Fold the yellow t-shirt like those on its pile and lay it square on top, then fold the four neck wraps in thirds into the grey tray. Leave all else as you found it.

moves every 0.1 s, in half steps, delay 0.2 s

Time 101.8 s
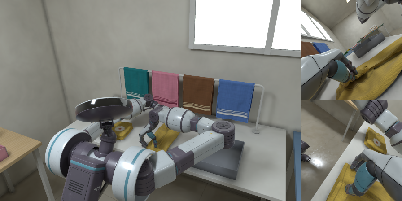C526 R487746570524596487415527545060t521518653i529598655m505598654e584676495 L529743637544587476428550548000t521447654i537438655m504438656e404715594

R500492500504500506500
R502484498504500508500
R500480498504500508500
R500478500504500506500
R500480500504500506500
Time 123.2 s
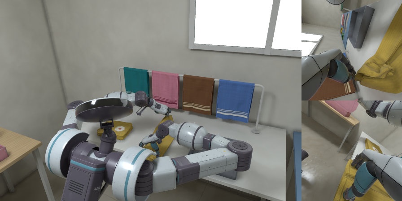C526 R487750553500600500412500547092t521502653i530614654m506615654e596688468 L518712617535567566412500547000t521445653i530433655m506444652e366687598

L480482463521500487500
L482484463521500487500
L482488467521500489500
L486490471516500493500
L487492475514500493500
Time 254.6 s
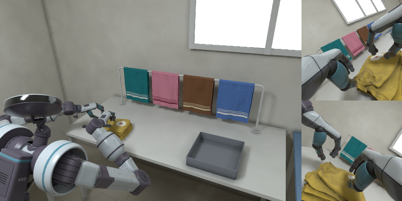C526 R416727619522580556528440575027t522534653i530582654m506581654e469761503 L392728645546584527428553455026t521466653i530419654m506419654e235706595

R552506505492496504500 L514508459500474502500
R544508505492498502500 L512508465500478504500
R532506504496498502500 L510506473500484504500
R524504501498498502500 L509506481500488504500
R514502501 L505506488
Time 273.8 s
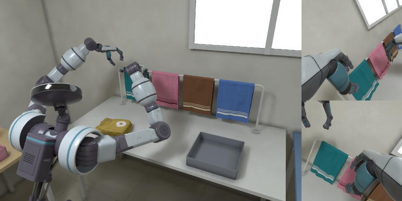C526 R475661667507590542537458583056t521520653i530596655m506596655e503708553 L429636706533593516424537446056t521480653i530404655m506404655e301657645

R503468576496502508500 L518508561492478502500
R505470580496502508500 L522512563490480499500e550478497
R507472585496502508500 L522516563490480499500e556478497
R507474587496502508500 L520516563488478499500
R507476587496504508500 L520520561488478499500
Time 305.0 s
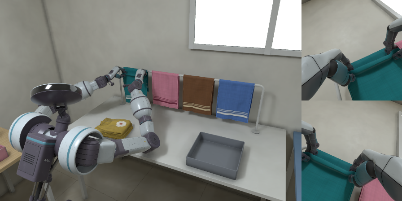C526 R476674710521549584523414545000t522550652i530568654m506568653e486732559 L436674731558549565476586456000t522449652i529431654m506437654e294702644

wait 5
R500502498t501505499i499496499m500500499 Lt500494498i500503499m500502499
Rt500496500i500504500m500507501 L500502500t500504500i500496500m500493500
R500504498t500484501i500515501m500514501 L498504498t499516501i500486501m500480501
Rt500478501i500519501m500514501 L498504498t499522501i500482501m500477500
R498504498m500513501 L498504498t499518501
R498504496i500507500m500508500 L498504496m500492499
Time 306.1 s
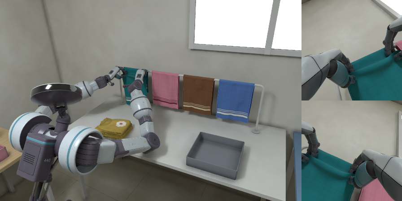C526 R476675710521549584523414545016t522541653i530577655m506578654e486733559 L436675731558549565476586456015t522458653i530422654m506424655e294703644

R498504496 L498502494m500497500
R498502494 L496500494
R496500494498500502500 L496500494498500500500
R496498494496500504500 L496498494496500502500e494482502
R496490494490500505500 L498490494490500505500e494454506
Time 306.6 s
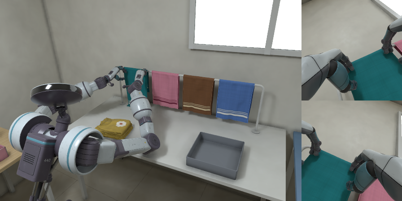C526 R475675709521549584524414545040t521528653i530588655m506588654e486734558 L435675730558549565476586455040t521472653i530412655m506412654e293703644

R496480492481500509500 L496480492481500511500e494434508
R496470492477500513500 L494470492477500513500e498424508
R496466492477500513500 L494464492477500513500
R496462494477500513500 L496462494477500513500
R498462498475500513500 L498462496475502513500
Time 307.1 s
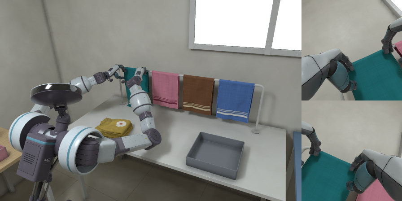C526 R474671707517562577530423556040t521528653i530588655m506588654e489726561 L434671728553562558471577444040t521472653i530412655m506412654e292692645

R502462502473500512500 L500462502473500512500
R504460508473500514500 L504460508471500514500
R507458516471500516500e486410537 L509460515471500516500e548426503
R513458521469500516500 L513458521471500516500
R515460525471500514500 L515460525471500516500
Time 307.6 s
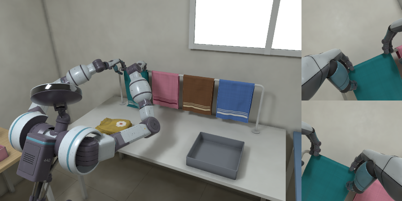C526 R474662707508580560538442572040t521528653i530588655m506588654e488709569 L434662728545580540462558428040t521472653i530412655m506412654e296674646

R514468529471500514500 L514468527471500516500
R516480531473500514500 L516480529471500514500
R516490531475500515500 L516490531473500512500
R518498531477500511500 L516496531479500513500
R516500529481502509500 L516500529483498511500
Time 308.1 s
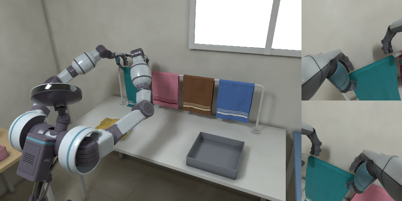C526 R477655713495593536544470585040t521528653i530588655m506588654e479683579 L437655734533593516455530416040t521472653i530412655m506412654e316659646

R514500527486502507500 L514500527487498509500
R513502525490502505500 L513500523490498507500
R511502519494502504500 L509502519492500506500
R509502515496500502500 L507502512496500504500
R506502508498500500500 L504502506498498502500
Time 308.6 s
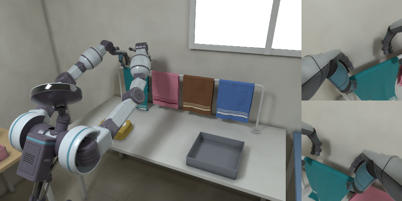C526 R480655719487597521546487588040t521528653i530588655m506588654e465662585 L441655740525597502454513412040t521472653i530412655m506412654e339651643

L502500502
hold
hold
R502500500
hold
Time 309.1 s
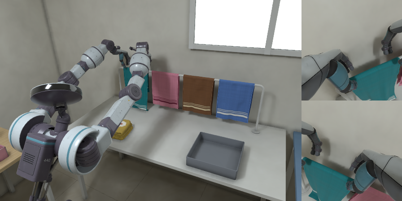C526 R481655721486597519546490588040t521528653i530588655m506588654e461656586 L442655742523597499454510412040t521472653i530412655m506412654e346649641

R500504500 L500504502
R500510502498500500500 L498510502
R500518502 L500518502498500502500
R496522502498500502500 L498524504
R500528502 L500524502498500502500
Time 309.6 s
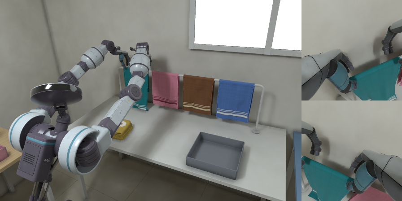C526 R481657721486597518546490588040t521528653i530588655m506588654e461657586 L441657742523597499454510412040t521472653i530412655m506412654e345650641

R500528502498500502500 L498524504498500502500
R498526502 L500522502
R496520502498500502500 L500520502498500500500e498502504
R498514502 L500514502498500500500
R498506500498500500500
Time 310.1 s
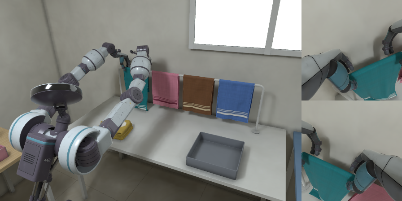C526 R481663721485597517546492588040t521528653i530588655m506588654e462662587 L441663743522598497454508412040t521472653i530412655m506412654e345653642

hold
R500498500
hold
hold
Rt500504500i500496500m500497500 Lt500495500i500504500m500503500
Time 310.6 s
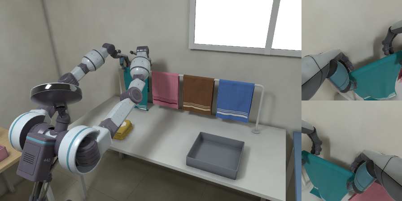C526 R480665721485598515546493588040t521528653i530588655m506588654e462662587 L441664743522598497454507412040t521472653i530412655m506412654e344653642

Rt500506500i500494500m500495500 Lt500494500i500505500m500505500
Ri500494500 Lt500494500i500505500
Rt500504500i500494500m500495500 Lt500495500i500505500m500505500
Rt500504500i500494500m500495500 Lt500496500i500505500m500505500
Ri500494500m500495500 Lt500496500i500505500m500505500
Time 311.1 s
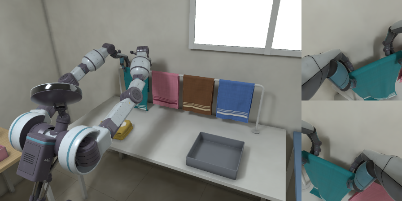C526 R480665721485598515546493588029t522533653i530582655m506584654e461662587 L441664743522598497454507412029t521466653i530417655m506417654e344653642

Rt500504500i500494500m500495500 Lt500495500i500505500m500505500
Rt500504500i500494500m500495500 Lt500495500i500505500m500505500
Rt500504500i500493499m500495500 Lt500495500i500505500m500505500
Rt499504500i500492499m500495500 Lt500494500i500507500m500505500
Rt499505500i500496499m500495500 Lt500498499i500503499m500505500
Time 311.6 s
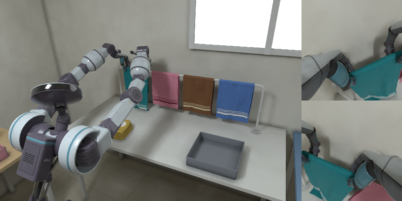C526 R481665721485598515546493588017t522538653i530576656m506576654e461662587 L441664743522598497454507412016t521461654i530423655m506424654e344653642

Rt500506500m500494500 Lm500505500
Rt500507499m500493499 Lm500506500
Rt500502499m500492499 Lm500507499
Rt500507498i499492498m500496498 Lt500498500m500508499
Rt501511497i499489497m501495497 Lm500503498
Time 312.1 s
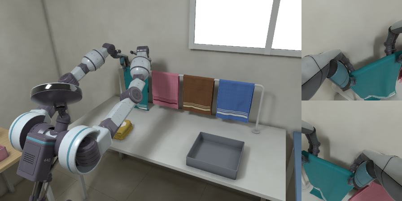C526 R481665721485598515546493588013t521540654i530576656m505572656e461662587 L441664743522598496454507412014t521461654i530424655m506429656e345653642

Rt501515496i499488496m501495496 Lt500493499i500505499m501504498
Lt501489497i500507498m501505497
Lt501487496i500507498m501507497
R498498498 Li500507498
Ri500489497 L498496498
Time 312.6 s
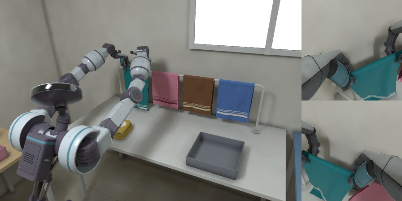C526 R481665722484598515546494588011t521541654i529574655m506571655e461662587 L441665743522598496454507412010t521460654i530427654m506431656e344653642

hold
hold
hold
hold
hold
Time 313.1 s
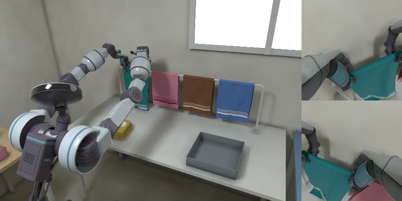C526 R481665722484598515546494588011t522541654i530574656m506571655e461662587 L441665743522598496454507412009t521459653i530427654m506432656e344653642

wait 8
L498492496
hold
Rm500495498
hold
hold
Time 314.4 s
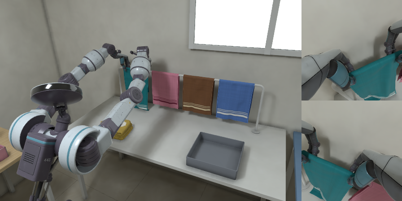C526 R481665722484598515546494588010t521541654i530573656m506571655e461662587 L441665743522598496454507412009t521459653i530427655m506431656e344653642

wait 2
R498494498 L498490496
R498492498 L498488496
R498490496 L498486496
R498488496 L498484496
R498486496 L498482496
R498484496 L496480496
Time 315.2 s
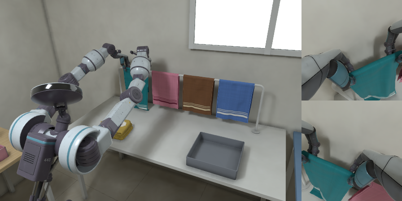C526 R481665722484598515546494588011t521541654i530573656m506571655e461661587 L441664743522598496454507412010t521459653i530427655m506431656e344653642

R498482494 L496480494
R498482494 L496482494
R498482494 L496482494
R498482494 L496482494
R498482494 L496482494
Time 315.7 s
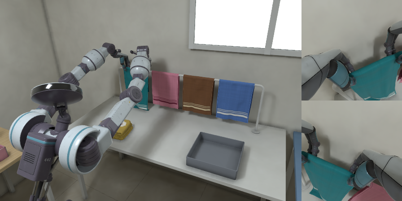C526 R481664722484598515546494588012t521539654i530572655m505571655e461660587 L441663743522598496454507412013t521461654i530427655m506430657e345652642

R498482494 L496484494
hold
R498488494 L498490496
R498492494 L498496496
Lt501492498i500502499
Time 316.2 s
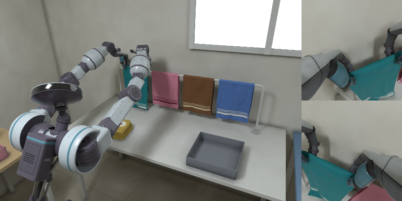C526 R481662722485598516546493588015t520537655i530573656m505573656e460658587 L441660743522597497453508412011t521459653i530429654m506426658e345651641

R500510500t500507498i500497499 L498510502t500499500i500499500m500510496
R500510502i500496499 L498510502498500502500t500501501
Rt500502499i500499499m500495498 L496506500m500508497
R500508500
Rt500503499i500498499
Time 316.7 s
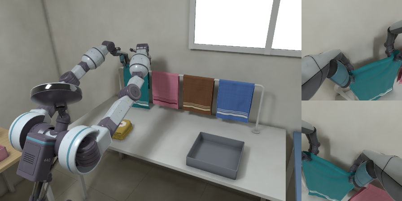C526 R481660721485598516546493588001t522548652i530567654m505572655e459657587 L441659743522597497453508412001t522452652i530432653m505429656e347650641

Rt501505499m501495499 L498506500m501508497
R500506498i500497500
Rt501506498i500497499m501495498 L498506498t500499499
R498506500t501507498i500496499m500494498 L498504498t500498499i500501500m500508497
R498504500i500495498 Lt500497499i500502500
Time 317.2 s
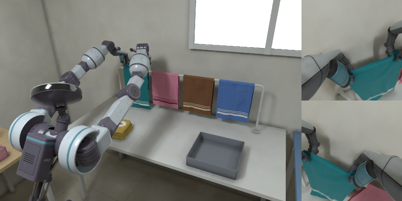C526 R481659721485598516546493588001t522548652i530567654m506571655e459656587 L441658743522597497453508412001t522452652i530432653m506430656e347649640

L498504498t500497499
Lt500496499i500502499m501508497
R498506498 L498506500t500495499i500503499
R498504498 L498506500
L498504498
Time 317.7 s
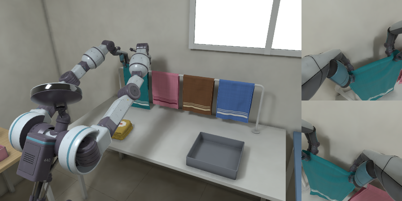C526 R481659721485598516546493588000t522549652i530567654m506570655e458655587 L441658743522597497453508412000t522451651i530432653m505431656e347649640

R500504500 Lm500507497
R500504500 Li500504499
R498502500m500496498 L498506500t500499500i500502500m500505498
L500506500i500501500
R498502498 L500506500t500499500m501505498
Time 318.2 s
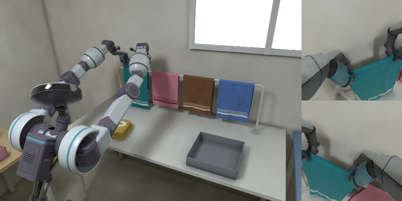C526 R481658721485598516546493588000t522549652i530567654m506568655e458654587 L441657743522597497453508412000t522450652i530432654m505433655e348648640

R500500498t500502499i499498499m500498499 L498504500i500502499
hold
R500500500e504494494 L498502498
R498498500e504492494 Lt500497499m500504499
Ri500498500 L500502500t500496499i499502500
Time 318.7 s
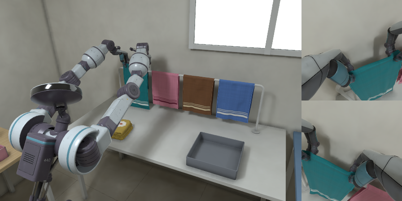C526 R480658721485598516546493588000t521548652i529567654m505568654e458654587 L441657743522598497453507412000t522452652i530432654m506435655e348648640

R502502500t501504500
Rt500503500 L500500502t500497499
R500498500 L500500502t500498499
Rt501505499i500496499m501498500 L500498500t500497499
R500494500t501504499 Lm500502499
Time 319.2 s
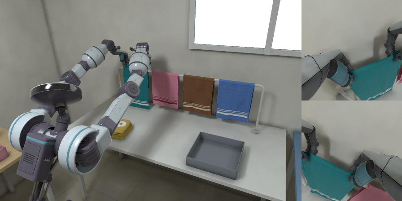C526 R481658721485598515546493588000t521549653i529567654m505567654e458652586 L441657742522598496453507412000t522452653i529433654m506438655e349648640

Rt501505498i500495498 L500496500
R500496500t501507498i500494498m500497499
R500498500t501508498 L500496500
Ri500494498
Rt501509497i500493498
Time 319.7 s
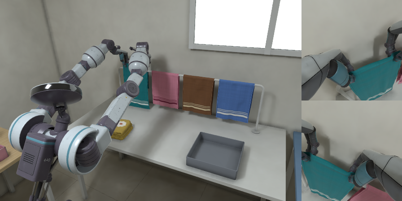C526 R480657721485598515546493588000t522549653i530567654m506566654e457651586 L441656742522598496453507412000t522453652i529433654m506438654e350647639

Rm500497499
hold
Rt501509497i499493497
L500502502
L500504502
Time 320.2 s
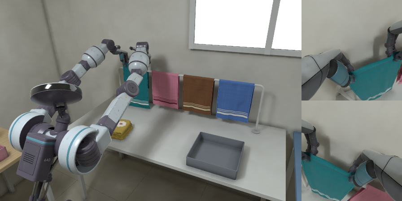C526 R480657721485598515546493588000t522549653i531566655m506565654e457650586 L441656742522598496453507412000t522453652i529433654m506438654e350647639

hold
L500502500
hold
hold
hold
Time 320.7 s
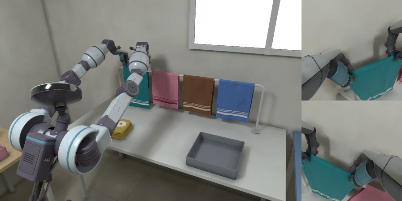C526 R480657721485598515546493588000t521549653i530566654m506565654e457651586 L441656743522598496453507412000t522453652i529433654m506438654e350647639

hold
R500494498502500500500 L500494500
R498486496504500498500 L498486498502500498500
R498478494504500498500 L498476494504500498500
R496470494504500498500 L494472492506500498500
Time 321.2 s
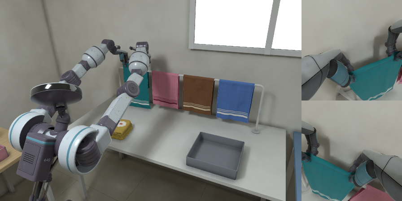C526 R480656721485597516546492588000t521549653i530566654m506565654e457651586 L441656743522598496453507412000t522453652i529433654m506438654e350647639

R495462490506500496500 L493464488506500496500
R493460486506500496500 L491460485506500494500
R493458484508500496500 L491456483508500494500
R491454479508500496500 L489454479508500496500e458486503
R488454473508500496500 L485450475508500496500e454484501
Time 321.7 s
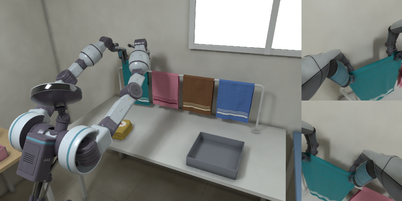C526 R479647719488597522546486588000t521549653i530566654m506565654e462653585 L439647740525597502454514412000t522453652i529433654m506438654e343646640

R482450469508500496500 L484450469506500494500t500495499i500502499m500503499e452488503
R482450465506500496500 L480450463506500494500t501494499i500503499
R478452461506498496500 L478452461506500496500t501493498i500504499
R479458457506498496500e533508484 L476458459506502496500t501492497i500505498m501504498
R477462455506500496500 L477462455506502496500t501491497i500506498m501505498
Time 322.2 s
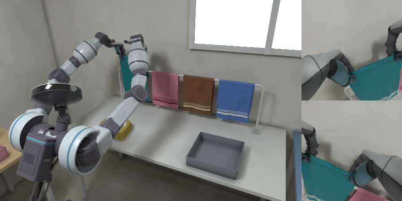C526 R475634711492595529546477586000t521549653i530566654m506565654e470657582 L435633732528595510455523414000t522452653i529433654m506438655e330643641

R477470455506500498500 L475468454506500496500
R475478454504500498500 L475474452504500496500
R479484453 L477482453
R479486449 L481488451e462490496
R483490445e527508482 L483490445
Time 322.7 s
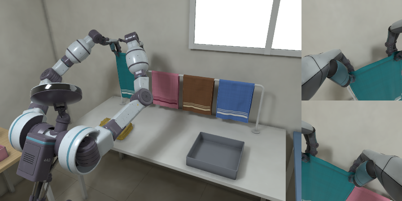C526 R469625699495593535545470584000t521549653i530566654m506565654e478661577 L429624720532593516456530415000t522452653i530434654m506438655e315642642

R487490441 L486490439
R490492437496498502500 L490490437498502502500
R492494437 L492492439
R493496442 L493496442496500502500
R497498444496500502500 L495498444496500502500e482490495
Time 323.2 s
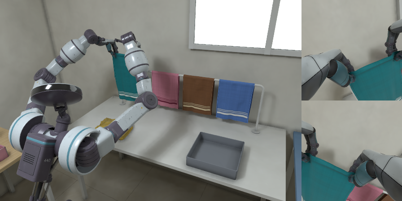C526 R465622683495594535545471585000t521549653i530566654m506565654e486665573 L425622704532594516455529415000t522452653i530434654m506438655e305641641

R499500444494500504500 L501498444496500502500e486486493
R505500444 L505498444496500502500
R509502444494500504500 L509500442494502504500
R515500445e528502474 L515500443
R517502445494498502500e534494466 L519502445496500504500
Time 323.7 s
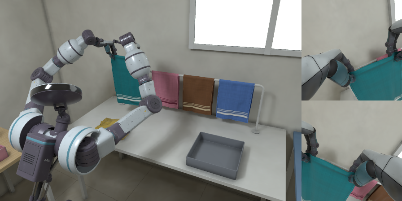C526 R465622668494594533545473585000t521549653i530566654m506565654e492668568 L425621689531594513455527414000t522452653i530434654m506438655e300640639

R519502447494498502500e543486452 L519502447
R521502451e541482452 L521502451496500502500
R521498457496500502500e539480450 L518500459496500502500
R518504465496500504500e537480450 L516504465496500502500
R516502473e531480456 L516504473
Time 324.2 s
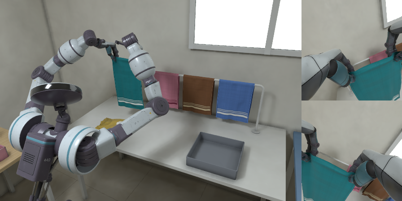C526 R469622653492595530545477586000t521549653i530566654m506565654e502667558 L430622674529595510455523414000t522452653i530434654m506438655e302637639

R513500479e522488467 L513502479498502502500
R509502485498500502500 L509502483
R504502492
hold
R500500500 L500500502
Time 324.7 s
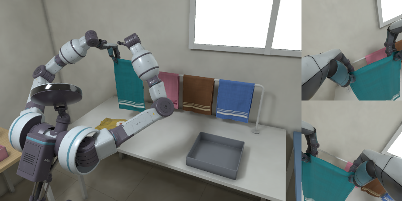C526 R473623647491596528546479586000t521549653i530566654m506565654e509663548 L433623668528596509454521414000t522452653i530434654m506438655e305635638

hold
hold
hold
hold
hold
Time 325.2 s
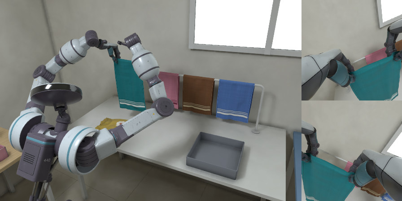C526 R473623647491596528546480587000t521549653i530566654m506565654e509663548 L433623668528596508454521414000t522452653i530434654m506439655e306635638

hold
hold
hold
hold
hold
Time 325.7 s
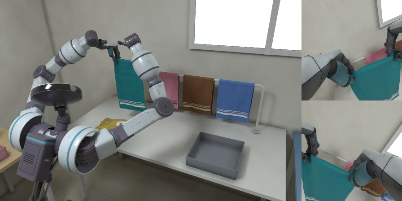C526 R473623647491596527546480587000t521549653i530566654m506565654e509663548 L433623668528596508454521414000t522452653i530434654m506439655e306635638

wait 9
B500498500
B500496500
B500494500
B500492500
B500490500
